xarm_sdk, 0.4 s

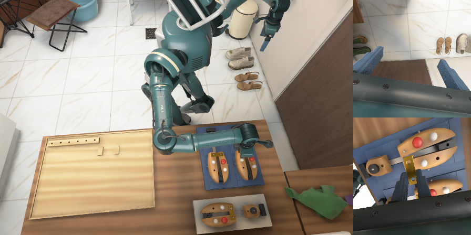R 509 -255 881, 14 14 -98, 57 -82 -3, 17. L 318 322 981, -1 0 -100, -39 92 0, 110. Base. Camera 419 -674 1756, -25 39 -89, 83 56 2
right.set_servo_cartesian([509.4, -255.5, 880.5, -178.1, -11.3, 34.4])
right.set_gripper_position(134)
left.set_servo_cartesian([317.6, 321.6, 980.6, 179.9, -0.4, -157.1])
left.set_gripper_position(850)
base.move(0.0, 0.0, 0.0)

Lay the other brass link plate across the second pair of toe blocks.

right.set_servo_cartesian([520.7, -234.8, 852.1, -179.3, -12.3, 39.6])
right.set_gripper_position(4)
left.set_servo_cartesian([317.5, 321.6, 980.7, 180.0, -0.4, -157.1])
